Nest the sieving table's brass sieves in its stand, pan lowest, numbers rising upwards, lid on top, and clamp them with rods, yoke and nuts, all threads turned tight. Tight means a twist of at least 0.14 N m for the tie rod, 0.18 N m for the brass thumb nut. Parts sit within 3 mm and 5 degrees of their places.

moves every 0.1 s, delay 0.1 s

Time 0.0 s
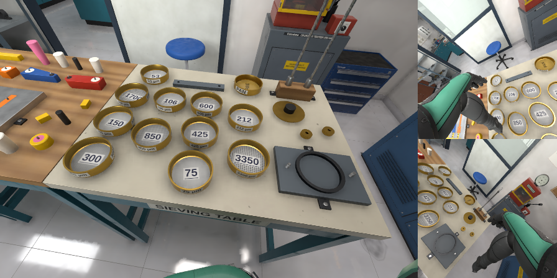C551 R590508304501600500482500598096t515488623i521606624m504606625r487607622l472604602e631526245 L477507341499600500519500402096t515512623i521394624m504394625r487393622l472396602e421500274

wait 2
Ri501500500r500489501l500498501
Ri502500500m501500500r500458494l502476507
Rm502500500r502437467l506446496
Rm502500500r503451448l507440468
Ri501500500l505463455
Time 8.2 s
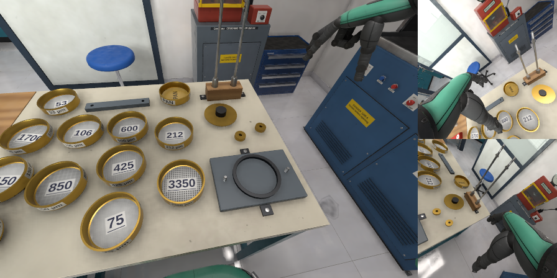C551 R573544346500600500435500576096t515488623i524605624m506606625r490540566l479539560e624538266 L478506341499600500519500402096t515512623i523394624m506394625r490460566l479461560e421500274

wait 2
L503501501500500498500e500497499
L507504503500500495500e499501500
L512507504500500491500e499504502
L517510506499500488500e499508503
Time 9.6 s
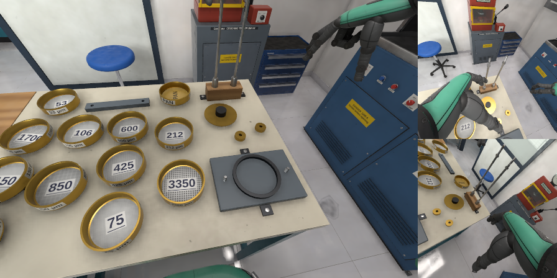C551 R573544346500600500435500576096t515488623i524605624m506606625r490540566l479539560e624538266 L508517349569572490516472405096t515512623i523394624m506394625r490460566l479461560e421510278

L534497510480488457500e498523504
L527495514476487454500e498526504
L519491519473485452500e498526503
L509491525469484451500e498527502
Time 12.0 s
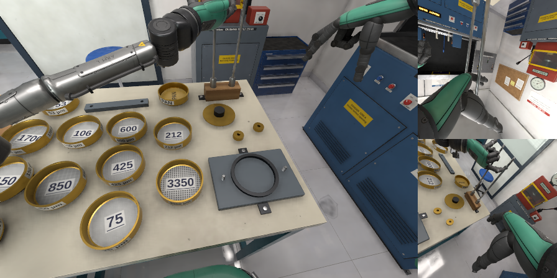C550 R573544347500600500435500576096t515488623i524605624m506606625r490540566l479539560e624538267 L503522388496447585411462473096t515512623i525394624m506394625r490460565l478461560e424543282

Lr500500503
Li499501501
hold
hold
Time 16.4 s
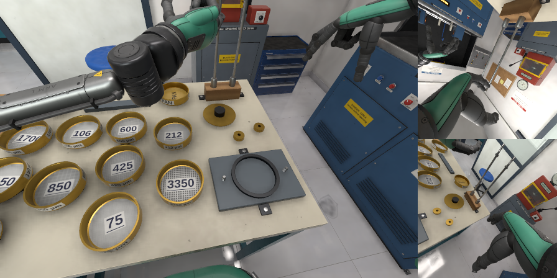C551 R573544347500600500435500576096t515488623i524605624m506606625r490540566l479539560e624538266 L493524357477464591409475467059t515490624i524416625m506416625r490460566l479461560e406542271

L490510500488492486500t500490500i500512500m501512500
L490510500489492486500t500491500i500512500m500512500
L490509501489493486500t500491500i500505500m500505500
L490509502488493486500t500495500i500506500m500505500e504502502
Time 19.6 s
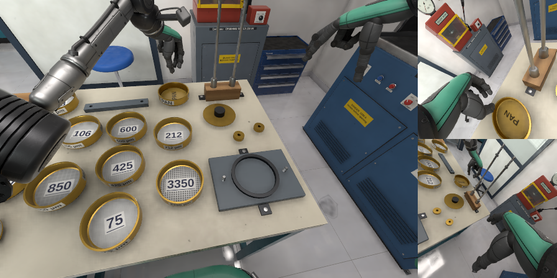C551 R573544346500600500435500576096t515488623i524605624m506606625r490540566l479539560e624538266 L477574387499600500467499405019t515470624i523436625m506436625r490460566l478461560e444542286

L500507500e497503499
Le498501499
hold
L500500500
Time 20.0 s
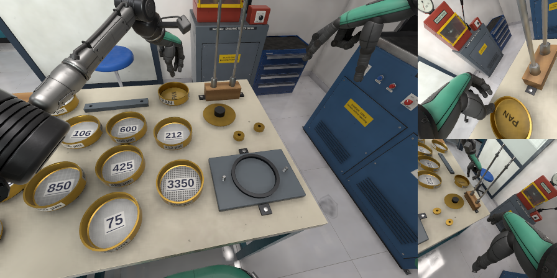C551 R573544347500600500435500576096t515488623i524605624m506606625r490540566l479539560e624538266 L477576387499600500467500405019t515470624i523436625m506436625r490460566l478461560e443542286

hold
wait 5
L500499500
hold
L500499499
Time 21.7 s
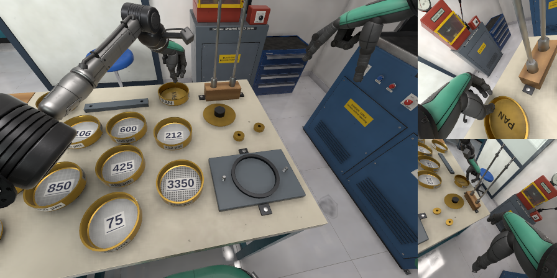C551 R573544347500600500435500576096t515488623i524605624m506606625r490540566l479539560e624538266 L479583387499600500467500406019t515470624i523436625m506436625r490460566l478461560e445545285

L501514500t500496499i500501499m500501499e497502499
L499509500500499499500t501490498i500504499m500504499r500500498l501500498e498502499
L500505499t500498500i500501500m500501500r499500500l501500500
Lt501495499i500503500m500503500r500500499l500500499
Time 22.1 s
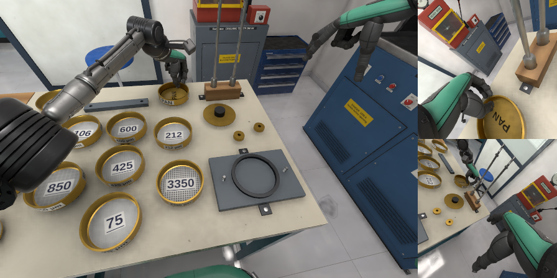C551 R573544347500600500435500576096t515488623i524605624m506606625r490540566l479539560e624538266 L479588387500600500468500405010t515464623i523439625m506439624r490460565l479461559e444546285

Lt501490497i499506499m500505498r500500497l500500498
Lt500501501i500502501m500503501r500500501l500500501
Lt499501502i501502501m500503501
Lt499507502i501497501m500503501
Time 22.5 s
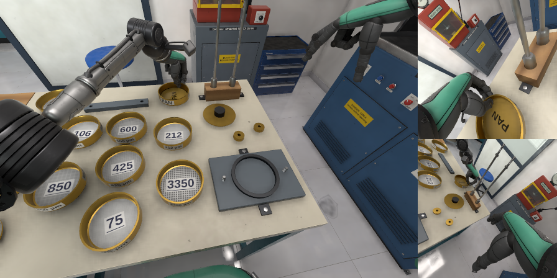C551 R573544347500600500435500576096t515488623i524605624m506606625r490540566l479539560e624538266 L479588387500600500468500405005t515462624i523442626m506442625r490460566l479461559e444546285

Lm500505500
Lm500505500
Lt500498500i500502500m500501500
Lt501490497i499506498m500502498r500500499l500500499
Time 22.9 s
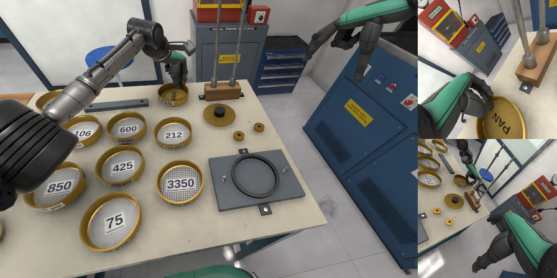C551 R573544347500600500435500576096t515488623i524605624m506606625r490540566l479539560e624538266 L479588387500600500468500405007t515466625i524440626m506447626r490460566l479461560e444546285

Lt502484495i498509497m500505497r500500497l501500497
Lt502483494i498508497m499507496
L500499500t501486495m499508496r500500497l501499497
Lr500500497l501500497
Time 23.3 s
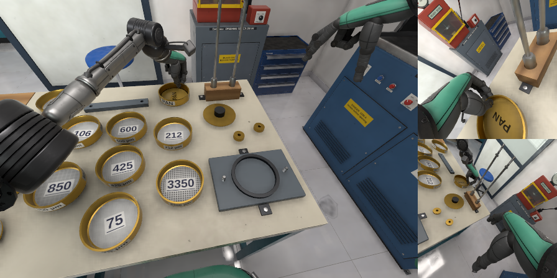C551 R573544347500600500435500576096t515488623i524605624m506606625r490540566l479539560e624538266 L479588387500600500468500405000t516459623i523446624m506447625r490460564l479461557e444546285

Lr500500497l500500498
L500499500r500500497l500500498
Li500506498r500499497l500500498
L500498500
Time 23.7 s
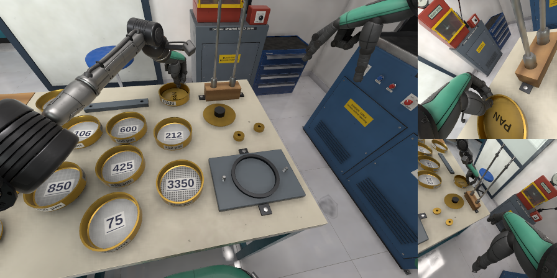C551 R573544347500600500435500576096t515488623i524605624m506606625r490540566l479539560e624538266 L479588387500600500468500405000t515459623i523446624m506447625r490460560l479460554e444546285

L500494499r500499498l500499498
L500488499
L500478499
L502469497r500499499l500499499
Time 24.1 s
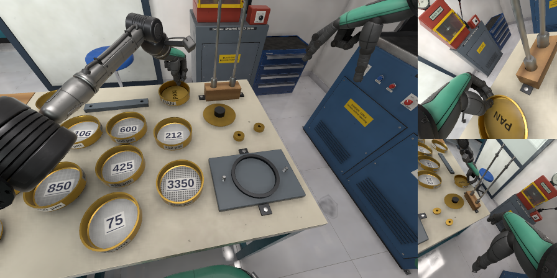C551 R573544347500600500435500576096t515488623i524605624m506606625r490540566l479539560e624538266 L479585387500600500468500405000t516460624i524446624m506447625r490459558l478459552e444546285

L509464488500501500500
L517466478500502500500
L525479467500504500500r499499499
L531491459499505501500
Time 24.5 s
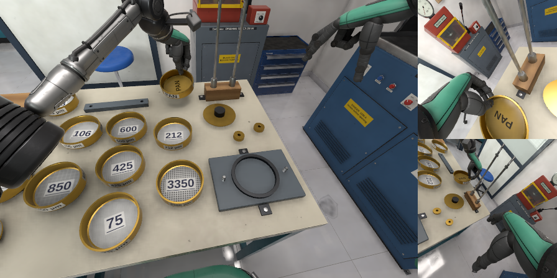C551 R573544347500600500435500576096t515488623i524605624m506606625r490540566l479539560e624538266 L484571381500600501466501406000t516460624i524447624m506447625r490458557l478459551e440544285

L534499456499505501500
L535500456499504500500e492515494
L534500456499504500500e495512495
L534500456499505500500e499511496
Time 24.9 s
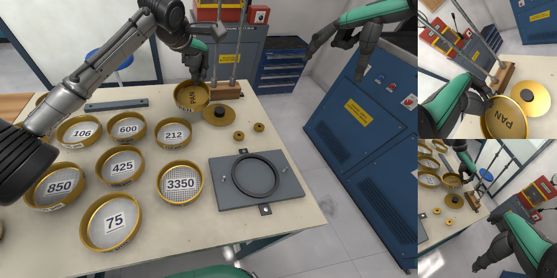C551 R573544347500600500435500576096t515488623i524605624m506606625r490540566l479539560e624538266 L499570363499600501460501408000t516460624i524447624m506447625r490458556l478459551e435551282

L534501456499505500500
L535501456499504500500
L535500456499504500500
L534499456499505500500
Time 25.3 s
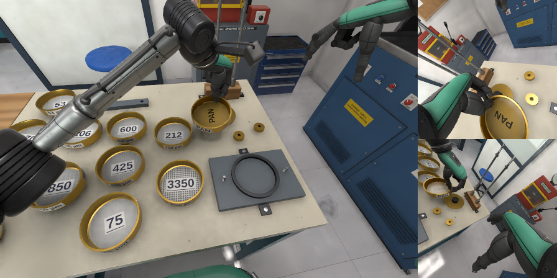C551 R573544347500600500435500576096t515488623i524605624m506606625r490540566l479539560e624538266 L513571345499600501455501411000t516460624i524447624m506447625r490458556l478459551e436556281

L534500456499505500500
L534500456499504500500
L534500457499504500500
L532499459499504500500t499486494e517499502
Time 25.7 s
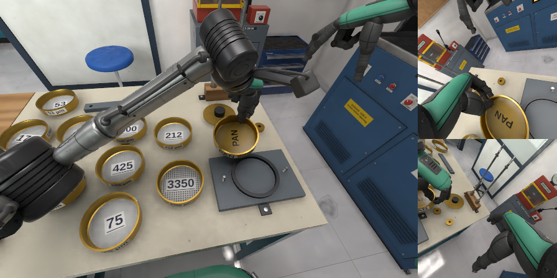C551 R573544347500600500435500576096t515488623i524605624m506606625r490540566l479539560e624538266 L528571326500600501449501414000t516460624i524447624m506447625r490458556l478459551e441559280

L528500464499504500500e511490505
L523501471499504500500e506483507
L514504482e501486505
L505507492e498492503
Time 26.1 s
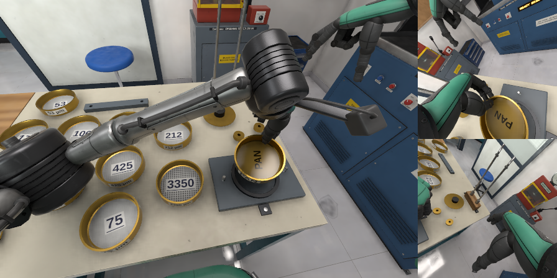C551 R573544347500600500435500576096t515488623i524605624m506606625r490540566l479539560e624538266 L539571313500600501444500417000t515461624i524447624m506447624r490458556l478459551e446556282

L500505498e497497501
hold
L500499500
hold
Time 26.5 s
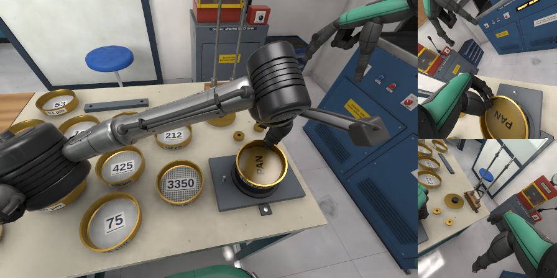C551 R573544347500600500435500576096t515488623i524605624m506606625r490540566l479539560e624538266 L539573312500600500444500417000t515461624i524447624m506447624r490458556l478459551e446554283

hold
hold
L499502500
L499506499
L498508499
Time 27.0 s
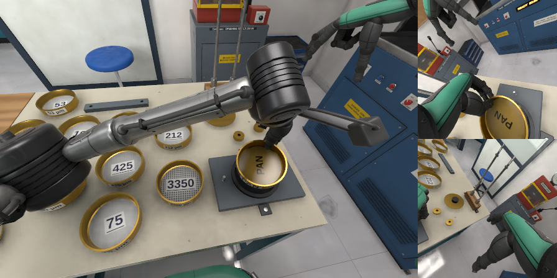C551 R573544347500600500435500576096t515488623i524605624m506606625r490540566l479539560e624538266 L539574312500600500444500417000t515461624i524447624m506447625r490458556l478459551e445555282

L498507499
L499508500
L500509500
L499510499
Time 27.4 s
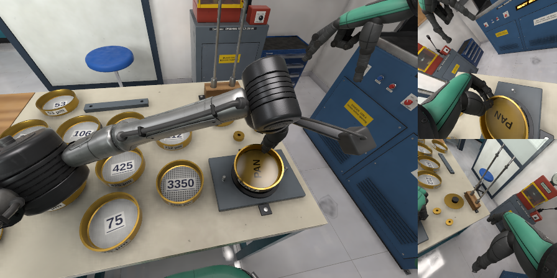C551 R573544347500600500435500576096t515488623i524605624m506606625r490540566l479539560e624538266 L539577311500600500444500417000t515461624i524447624m506447624r490458556l478459551e444556282

L499510498
L499509498
L499509500
L500508502
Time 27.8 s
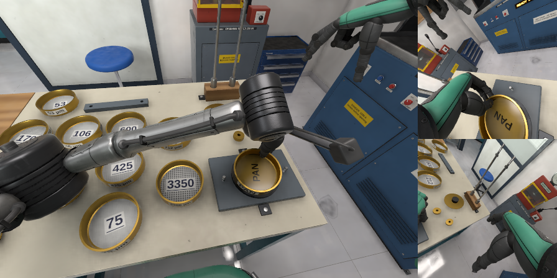C551 R573544347500600500435500576096t515488623i524605624m506606625r490540566l479539560e624538266 L539582311500600500444500417000t515460623i524446624m506448624r490458556l478459551e443559281

L501506503
L501503502t500487495i498507497m500506497
hold
hold
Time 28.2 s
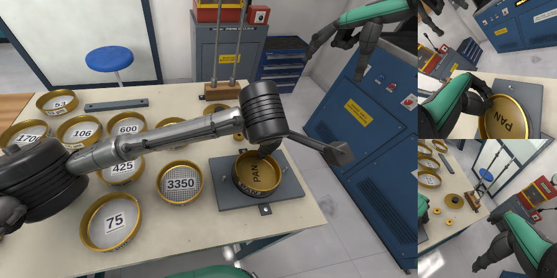C550 R573544347500600500435500576096t515488623i524605624m506606625r490540566l479539560e624538266 L539584312500600500444500417000t516460623i523447624m506448624r490458556l478459551e444559281

Lt500490497i499505498m499504498
L500499500t500497499i500502499m500501499
Lt500501500i500499500m500499500
L500498500i500499500m500499500
L500494499t500501500i500498500m500498500
L500489500t500502500i500497500m500497500
L496482501t500506500i500494500m500493500r500501501l500501501
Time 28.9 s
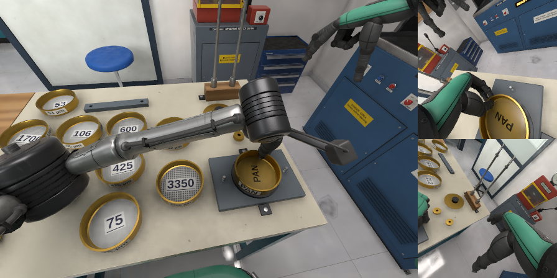C551 R573544347500600500435500576096t515488623i524605624m506606625r490540566l479539560e624538266 L539583312500600500444500417002t516462624i524444624m506446624r490458556l478459551e444559281

L490478504t500507500i500493501m500491501r501503503l500501504
L477483509500499500500r500501506l500501503
L465492514500498500500t500503501i500497501r500501504l501501506e471496497
L455497517500497500500m500498500r500500503
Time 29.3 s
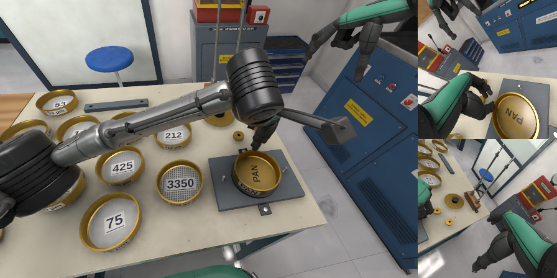C550 R573544347500600500435500576096t515488623i524605624m506606625r490540566l479539560e624538266 L530576315500600500445500416018t515469624i524437625m507437625r490460561l478460555e437556281

L450498519500497500500t500501500i500499500r500500502l501501504
L449499520500498500500r500500502
L450498520500498500500r500500502
L449498520500497501500r500500502
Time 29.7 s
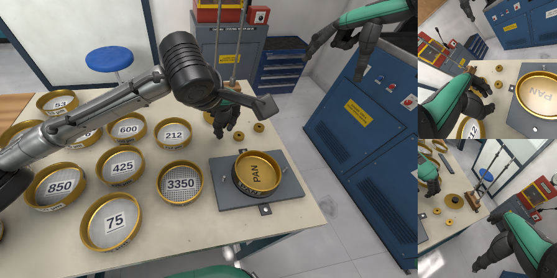C550 R573544347500600500435500576096t515488623i524605624m506606625r490540566l479539560e624538266 L509575324500600500448500414020t515470624i524436625m507436625r490460564l479461559e421557275

L449498520500497501500r500500502
L449498520500498500500
L449498520500498500500e471494482
L449499520500497500500e473493483
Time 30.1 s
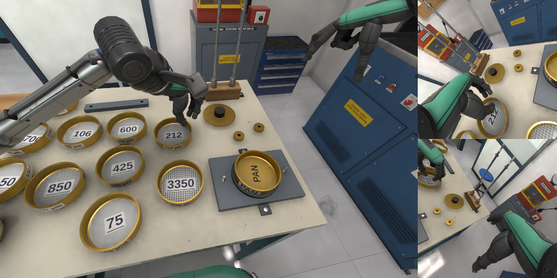C550 R573544347500600500435500576096t515488623i524605624m506606625r490540566l479539560e624538266 L490574331500600500451500413020t515470624i524436625m507436625r490460566l479461559e411557270

L449498520500497500500
L449499520500497500500
L449498521
L450498520500498500500
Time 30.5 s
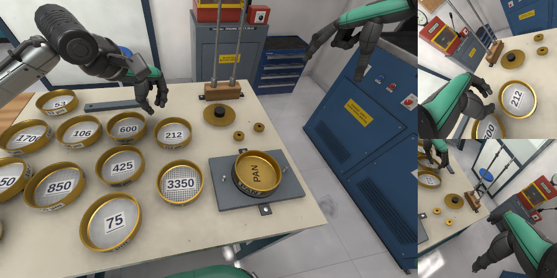C551 R573544347500600500435500576096t515488623i524605624m506606625r490540566l479539560e624538266 L468574339500600500455500411020t515470624i524436625m507436625r490460566l479461559e401554263

L450498519500497500500
L449498520501497501500
L449498520501497501500
L449498520500497500500
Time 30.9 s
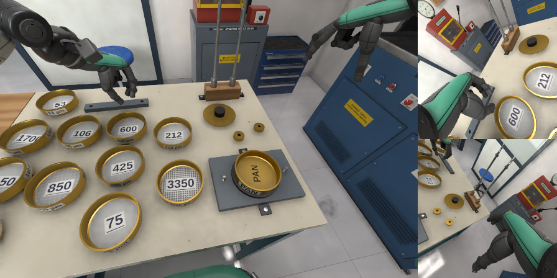C551 R573544347500600500435500576096t515488623i524605624m506606625r490540566l479539560e624538266 L446573348500600500458500409020t515470624i524436625m507436625r490460566l479461559e396552258

L450498520500497500500e495491498
L450498520
L449498520501498500500
L449499520501497500500
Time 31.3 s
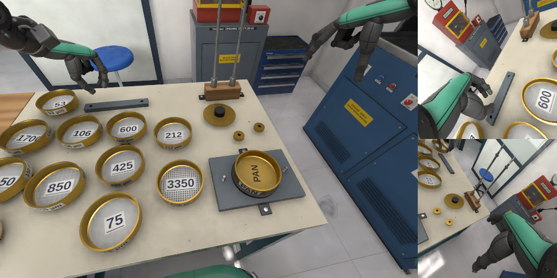C551 R573544347500600500435500576096t515488623i524605624m506606625r490540566l479539560e624538266 L425572356500600500461500408020t515470624i524436625m507436625r490460566l479461559e394549257

L449499520501497501500
L450498520500497501500
L452498519
L459501516501498500500
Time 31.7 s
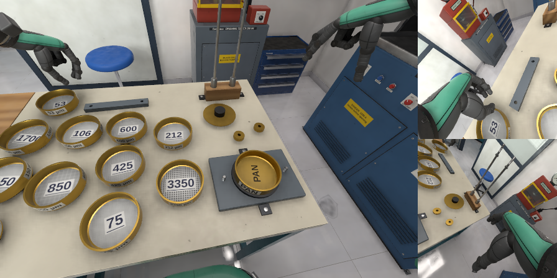C551 R573544347500600500435500576096t515488623i524605624m506606625r490540566l479539560e624538266 L403572364500600499465500406020t515470624i524436625m507436625r490460566l479461559e396545261

L468503513501498501500
L481507508
L493508503
L499506501
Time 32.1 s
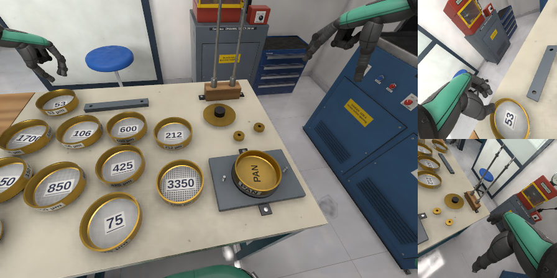C551 R573544347500600500435500576096t515488623i524605624m506606625r490540566l479539560e624538266 L391574369500600500466500406020t515470624i524436625m507436625r490460566l479461559e401540268

L500502500
hold
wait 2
L501503500
L502508500
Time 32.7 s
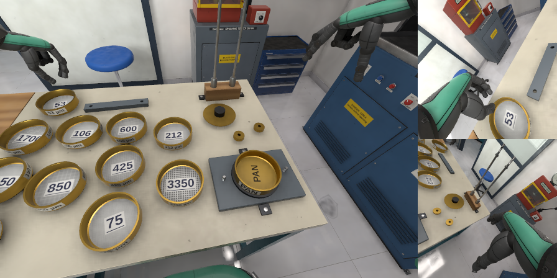C551 R573544347500600500435500576096t515488623i524605624m506606625r490540566l479539560e624538266 L391575369499600500466500406020t515470624i524436625m507436625r490460566l479461559e401541268

L503515501
L503520501
L503521501
L503519500t500498500i500502500m500503500
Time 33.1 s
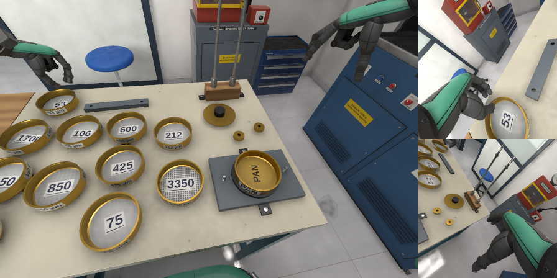C551 R573544347500600500435500576096t515488623i524605624m506606625r490540566l479539560e624538266 L392581369499600500466500406020t515470624i524436625m507436625r490460566l479461559e402544267

L502515500i500501500m500501500
L500510500t500493498i500503499m500503499r500500499l500500499
Lt499498500i500502500m500502500r500500501l500500501
L500501500t500497499m500502499r500500499l500500499
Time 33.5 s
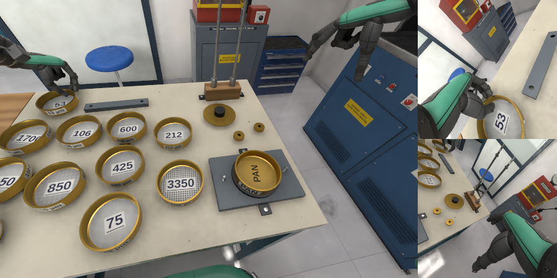C551 R573544347500600500435500576096t515488623i524605624m506606625r490540566l479539560e624538266 L393588369499600500466500406015t516467624i524438625m507437625r490460566l479461559e402547267

Lt500503502i500500501m500501501r500500501l500500501
Lt500499501i500504500m500504501
Lt500498501i500505500
Lt500495500i500506500m500506500
Lt500495500i500505500m500506500
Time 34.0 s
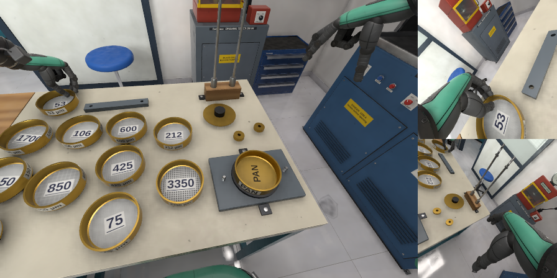C551 R573544347500600500435500576096t515488623i524605624m506606625r490540566l479539560e624538266 L393588369499600500466500406009t515466625i524442625m507442626r490460566l478461560e403547267

Lt500495500i500506500m500506500
Lt500495500
Lt500496499i499502499m500503499r500500499l500500499
Lt501490496i499504498m499505497r500499498l501499498
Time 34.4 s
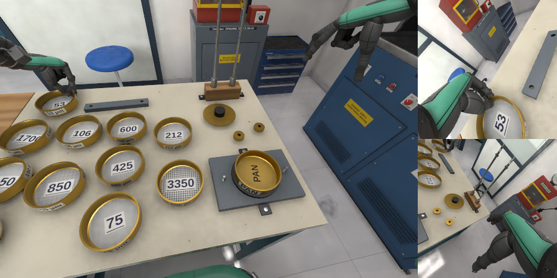C551 R573544347500600500435500576096t515488623i524605624m506606625r490540566l479539560e624538266 L393588369499600500466500406000t515462625i524447626m507448626r490460566l478461560e402547267

Lt502483493i498507496m499508495r500500497l501500497
Lt502482493i498508497r500500497l501500497
Lm499509495r500500497
L500496499i498509497r500500497l501500497
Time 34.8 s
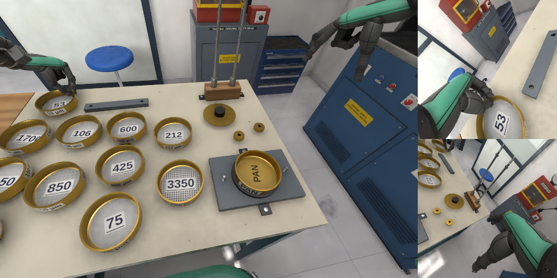C551 R573544346500600500435500576096t515488623i524605624m506606625r490540566l479539560e624538266 L393588369499600500466500406000t515460624i524448625m507448625r490460563l479461557e403547267

L500491499r500500497
L501482500r500500497l500500498
L501472500m499508496r500499497l500500498
L509465496e493487497
